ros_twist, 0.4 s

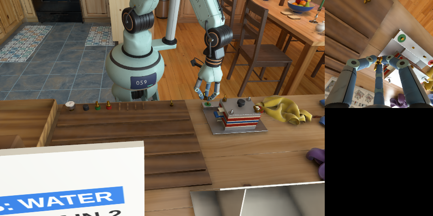R 421 147 140, -1 0 -100, 18 98 -1, 11, tips 0 -14 147, 10 6 146, -12 8 147. Base. Camera 1040 -329 681, -70 32 -63, 38 92 5

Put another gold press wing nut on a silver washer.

twist: {linear: {x: 0.174, y: 0.148, z: 0.035}, angular: {x: 0.01, y: -0.01, z: 0.11}}
gripper: {position: 0.000}
thumb: {thumb_x: 0.000, thumb_y: 0.000, thumb_z: 0.000}
index: {index_x: 0.000, index_y: 0.000, index_z: 0.000}
middle: {middle_x: 0.000, middle_y: 0.000, middle_z: 0.000}
cmd_vel: {linear: {x: 0.000, y: 0.000}, angular: {z: 0.000}}
